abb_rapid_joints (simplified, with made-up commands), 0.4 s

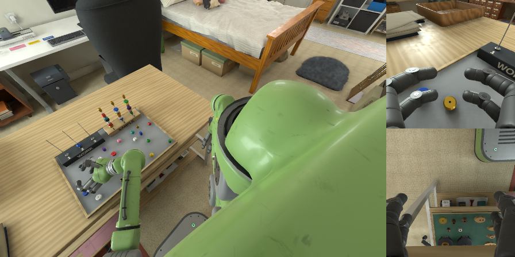R joints 51 -33 65 81 118 150 -22, 286 -450 -5, 0 0 -100, 1 100 0, 126, tips 18 -74 147, 18 74 147, -18 74 147, -18 -74 147. L joints -42 -4 42 60 75 116 -45, 551 85 53, 60 70 -40, 76 -65 0, 36, tips 18 26 131, 18 -26 131, -18 -26 131, -18 26 130. Torso joints 637. Base. Camera 82 -56 675, 40 -44 -81, -74 -68 0
T_ROB_R: MoveAbsJ [50.8,-32.8,65.4,80.7,118.4,149.7,-21.9], v10, fine, tool0;
T_ROB_R: g_MoveTo 126.1;
T_ROB_R: Set_thumb [18.4,-73.8,146.7];
T_ROB_R: Set_index [18.4,73.7,146.7];
T_ROB_R: Set_middle [-18.4,73.7,146.7];
T_ROB_R: Set_ring [-18.4,-73.7,146.7];
T_ROB_L: MoveAbsJ [-41.7,-3.7,42.2,59.8,74.8,115.7,-45.4], v10, fine, tool0;
T_ROB_L: g_MoveTo 35.6;
T_ROB_L: Set_thumb [18.4,25.6,131.0];
T_ROB_L: Set_index [18.4,-26.0,130.7];
T_ROB_L: Set_middle [-18.4,-25.8,130.6];
T_ROB_L: Set_ring [-18.4,25.9,130.5];
Set_torso [636.8];
Set_base [0.0,0.0,0.0];

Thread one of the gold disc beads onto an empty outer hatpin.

T_ROB_L: MoveAbsJ [-41.8,-2.1,38.7,57.6,76.3,113.5,-40.5], v80, fine, tool0;
T_ROB_L: g_MoveTo 17.7;
T_ROB_L: Set_thumb [18.4,17.8,131.0];
T_ROB_L: Set_index [18.4,-14.6,130.7];
T_ROB_L: Set_middle [-18.4,-16.4,130.8];
T_ROB_L: Set_ring [-18.4,15.7,130.6];
Set_base [-0.1,0.1,0.0];
